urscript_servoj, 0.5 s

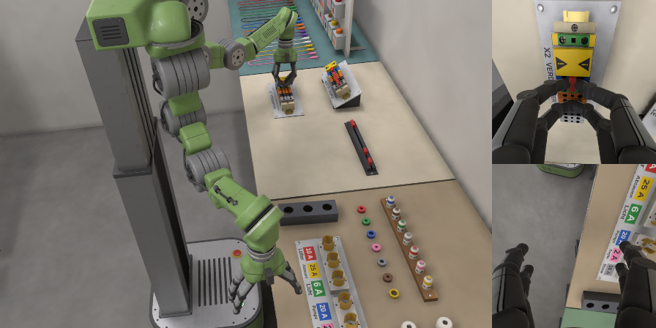R joints 69 -20 72 63 115 154 33, 220 -562 142, 0 0 -100, 98 22 0, 126, tips 18 -74 147, 18 74 147, -18 74 147, -18 -74 147. L joints 41 -1 59 41 133 139 -93, 414 456 67, -6 -18 -98, 100 0 -7, 2, tips 18 6 144, 18 -12 144, -18 -6 145, -18 3 145. Torso joints 764. Base. Camera 190 -1174 1057, 2 76 -65, 99 -8 -7
servoj([1.2056, -0.3463, 1.2570, 1.0981, 2.0001, 2.6944, 0.5750]) # right
rq_move(0) # right
set_thumb([0.018, -0.074, 0.147]) # right
set_index([0.018, 0.074, 0.147]) # right
set_middle([-0.018, 0.074, 0.147]) # right
set_ring([-0.018, -0.074, 0.147]) # right
servoj([0.7191, -0.0213, 1.0304, 0.7143, 2.3131, 2.4293, -1.6160]) # left
rq_move(250) # left
set_thumb([0.018, 0.006, 0.144]) # left
set_index([0.018, -0.012, 0.144]) # left
set_middle([-0.018, -0.006, 0.145]) # left
set_ring([-0.018, 0.003, 0.145]) # left
set_torso([0.764])
set_base([0.000, 0.000, 0.0000])

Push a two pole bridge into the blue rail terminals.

servoj([1.2071, -0.3461, 1.2582, 1.0967, 2.0001, 2.6950, 0.5732]) # right
servoj([0.6939, -0.0473, 1.1194, 0.6952, 2.2541, 2.5141, -1.6498]) # left
rq_move(238) # left
set_thumb([0.018, 0.009, 0.144]) # left
set_index([0.018, -0.015, 0.145]) # left
set_middle([-0.018, -0.009, 0.145]) # left
set_ring([-0.018, 0.006, 0.146]) # left
